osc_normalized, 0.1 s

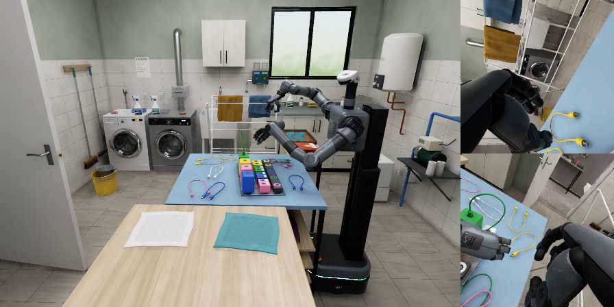R 514 -205 349, -4 14 -99, 100 2 -3, 13, tips 17 26 107, 26 67 109, 6 44 75, -13 40 66. L 608 -90 167, 63 -2 -78, -15 98 -15, 39, tips 17 -19 123, 26 -75 124, 6 -75 124, -15 -75 121. Base. Camera 613 1757 736, 10 -94 -34, -99 -11 0

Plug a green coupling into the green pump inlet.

[0.000, 0.000, 0.000, 0.000, 0.000, 0.000, 0.72, 0.000, 0.000, 0.000, 0.000, 0.000, 0.000, 0.000, 0.000, 0.000, 0.000, 0.000, 0.000, 0.044, 0.065, -0.040, 0.108, 0.019, 0.000, 0.12, 0.000, 0.006, 0.000, 0.001, -0.006, 0.000, 0.000, -0.006, 0.000, -0.001, -0.006, 0.000, 0.000, 0.000, 0.000]
